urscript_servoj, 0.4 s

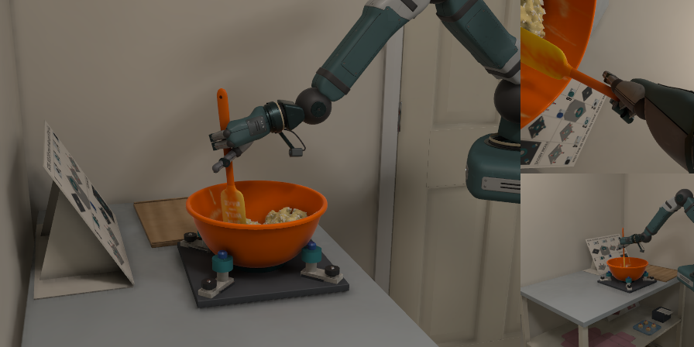R joints -35 36 105 -37 -75, 650 384 262, 94 -5 -33, 7 100 6, 0, tips 64 96 79, 23 47 56, 5 45 53. Torso joints 712. Base. Camera 29 1611 606, 36 -89 -28, -93 -38 0
servoj([-0.6168, 0.6212, 1.8341, -0.6541, -1.3077])
rq_move(255)
set_thumb([0.064, 0.096, 0.079])
set_index([0.023, 0.047, 0.056])
set_middle([0.005, 0.045, 0.053])
set_torso([0.712])
set_base([0.000, 0.000, 0.0000])

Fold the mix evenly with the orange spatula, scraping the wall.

servoj([-0.6413, 0.6840, 1.8528, -0.7761, -1.3700])
set_thumb([0.064, 0.096, 0.080])
set_index([0.023, 0.048, 0.055])
set_middle([0.005, 0.047, 0.052])
set_base([0.000, 0.000, -0.0002])
